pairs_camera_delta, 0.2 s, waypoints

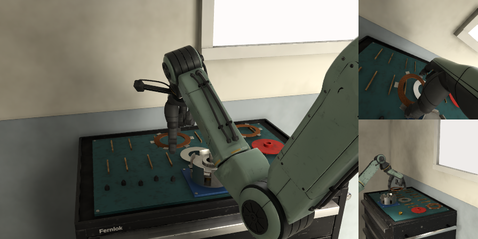R -10 48 935, -5 92 38, 11 -38 92, 72, tips 20 -5 148, 20 118 150, 8 54 77, -13 51 69. Base. Camera 476, 0 -93 -37

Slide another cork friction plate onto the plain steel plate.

position x=+40 y=+0 z=-32 rotation rx=-0.3 ry=-0.2 rz=+0.4 grip=-15 thumb thumb_x=+0 thumb_y=+9 thumb_z=+1 index index_x=+0 index_y=-8 index_z=+2 middle middle_x=+0 middle_y=+0 middle_z=+0 ring ring_x=+0 ring_y=+0 ring_z=+0 | base forward=+0 left=+0 turn_left=+0.0
